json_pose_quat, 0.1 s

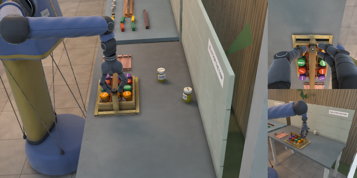R 658 -361 159, 0 0 -100, -98 -22 0, 33, tips 0 -29 176, 15 27 178, -15 27 178. Base. Camera 1214 -1734 1185, -25 78 -58, 96 27 -6
{"arm": {"position": [0.658, -0.361, 0.159], "rotation": [0.001, 0.781, -0.624, 0.002], "gripper": 0.033, "thumb": [0.000, -0.029, 0.176], "index": [0.015, 0.027, 0.178], "middle": [-0.015, 0.027, 0.178]}, "base": [0.000, 0.000, 0.000]}

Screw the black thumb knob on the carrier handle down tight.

{"arm": {"position": [0.658, -0.359, 0.158], "rotation": [0.000, 0.892, -0.452, 0.001], "gripper": 0.034}}
